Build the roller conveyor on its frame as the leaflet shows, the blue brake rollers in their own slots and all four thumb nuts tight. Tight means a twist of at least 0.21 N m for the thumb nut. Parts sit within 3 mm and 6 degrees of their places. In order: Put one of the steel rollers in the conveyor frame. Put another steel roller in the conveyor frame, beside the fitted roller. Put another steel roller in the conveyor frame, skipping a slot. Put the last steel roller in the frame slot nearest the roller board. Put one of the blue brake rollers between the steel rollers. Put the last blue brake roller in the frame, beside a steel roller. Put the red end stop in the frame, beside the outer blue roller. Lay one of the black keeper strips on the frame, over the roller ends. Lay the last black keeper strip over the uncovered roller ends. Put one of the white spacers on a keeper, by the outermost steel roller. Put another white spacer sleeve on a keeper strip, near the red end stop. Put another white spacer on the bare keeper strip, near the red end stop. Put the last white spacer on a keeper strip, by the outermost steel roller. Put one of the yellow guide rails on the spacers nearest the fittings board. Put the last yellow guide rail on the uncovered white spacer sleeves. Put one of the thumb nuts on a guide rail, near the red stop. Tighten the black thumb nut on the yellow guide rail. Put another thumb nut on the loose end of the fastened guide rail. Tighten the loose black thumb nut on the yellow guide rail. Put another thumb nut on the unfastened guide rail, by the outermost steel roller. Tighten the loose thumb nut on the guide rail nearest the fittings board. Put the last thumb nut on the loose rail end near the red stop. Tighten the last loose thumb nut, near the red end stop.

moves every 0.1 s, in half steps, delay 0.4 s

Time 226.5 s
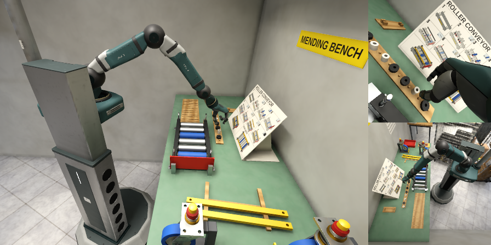C531 R558643484504600500599496513019t515523624i516570625m506544574e468526468

R500524500
R503548500
R503554500
R503546500
R500536500
R500528500t500506500i500495500
R500516500
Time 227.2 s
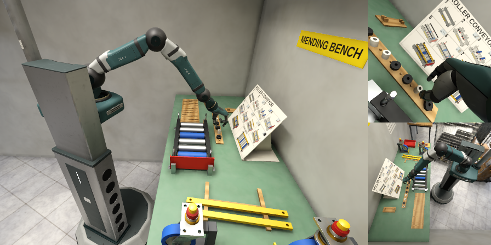C531 R558649484504600501599496513019t515523624i516570625m506544574e470530468

R500508500t500505500i500495500
Rt500504500i500495500
R500500500t500504500i500495500
Rt500504500i500495500
Rt499500500i500498500
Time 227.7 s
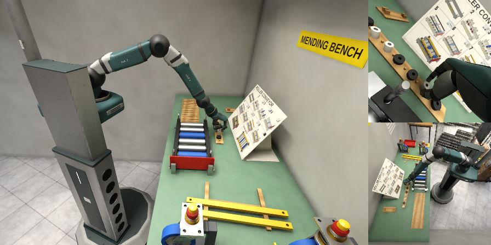C531 R558656484504600501599496513012t515528624i516566626m506544574e473536469

Rt500504498i500495498m500500499
Rt500508497i501491497m500500497
R500498500t501511497i501490497
R500486500t501509498i502492498m500500497
R500470500i501492498m500500497
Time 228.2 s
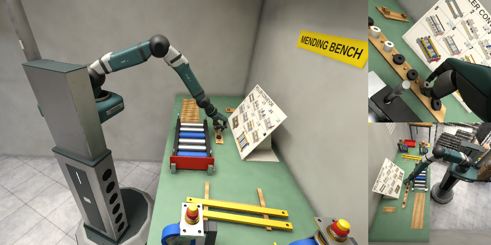C531 R558656484504600501599496513007t515531625i516562626m506544574e473536469

R494448500t500508498m500500497
R484432498499498501500i501492497m500500497
R460426496497496500500t500507498m500500497
R434430494m500500497
R411438499497496500500i501493498m500500497
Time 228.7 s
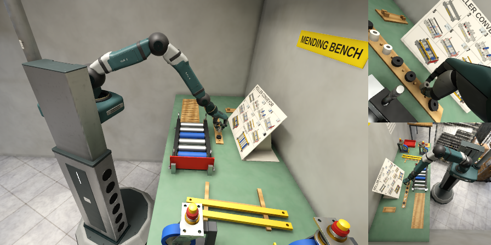C531 R558654484504600501599496513006t516532624i516561626m506544570e472534468

R401446506499494501500m500500497
R395458514499494501500
R393468521500492500500m500501498
R392474528501490501500
R392476534500490503500
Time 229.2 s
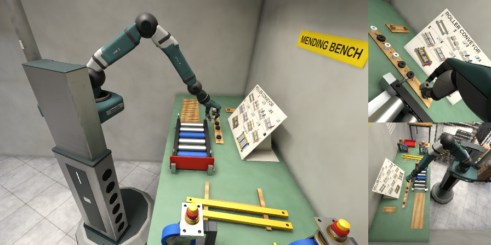C531 R546636483505600499599496516006t515531624i516560625m506544566e461516467

R392476537500490503500
R394476537501488501500
R406482537501488501500
R420492535503490503500
R447508526503494503500
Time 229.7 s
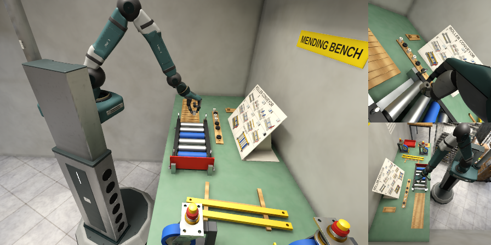C531 R516627489505600499597496524007t515531624i516561625m506545563e444500469

R473520515501496501500
R490518507
hold
hold
hold
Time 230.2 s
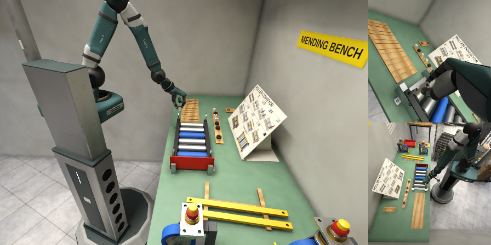C531 R496625496504600501595496531007t515531624i516561625m506545563e432493470

hold
hold
hold
R499508501
R500516503
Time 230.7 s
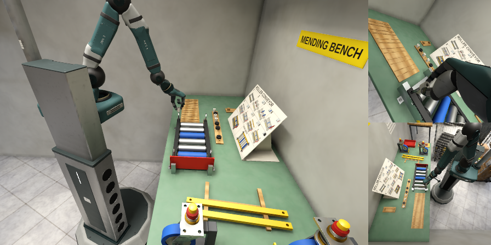C531 R495626496504600501595496532007t515531624i516561625m506545563e434494471

R500518503
R500514500
hold
hold
R500500500
hold
